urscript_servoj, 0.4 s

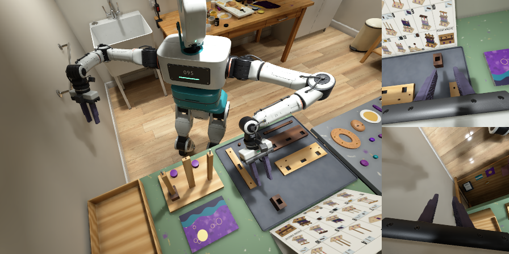R joints 119 98 -101 117 88 -88 19, 396 -470 201, 34 0 -94, 0 100 0, 40. L joints 113 70 -124 127 51 -84 -78, 466 411 130, 45 43 -78, 66 -75 -3, 46. Torso joints 325. Base. Camera 794 247 906, -54 -23 -81, -28 96 -8
servoj([2.0727, 1.7068, -1.7678, 2.0398, 1.5335, -1.5395, 0.3366]) # right
rq_move(175) # right
servoj([1.9806, 1.2172, -2.1674, 2.2151, 0.8931, -1.4663, -1.3534]) # left
rq_move(163) # left
set_torso([0.325])
set_base([0.000, 0.000, 0.0000])

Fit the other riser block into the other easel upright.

servoj([1.8933, 1.3292, -2.1979, 2.0094, 0.7493, -1.2075, -1.5088]) # left
set_base([0.000, 0.000, -0.0001])
